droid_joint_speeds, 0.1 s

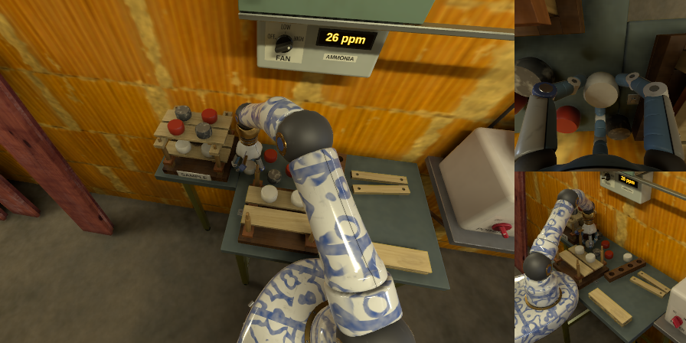R joints -36 58 5 71 -5 51 -24, 511 362 822, -1 0 -100, 41 91 0, 50, tips 0 -31 147, 30 17 147, -29 17 147. Torso joints 542. Base. Head 18 55. Camera 9 173 1556, 55 17 -82, 30 -95 0

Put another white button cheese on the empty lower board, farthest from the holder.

[0.00, 0.00, 0.00, 0.00, 0.00, 0.00, 0.00, 0.76, 0.000, 0.018, -0.004, -0.021, -0.010, -0.004, 0.022, -0.015, -0.004, 0.000, 0.000, 0.000, 0.00, 0.00, 0.00]
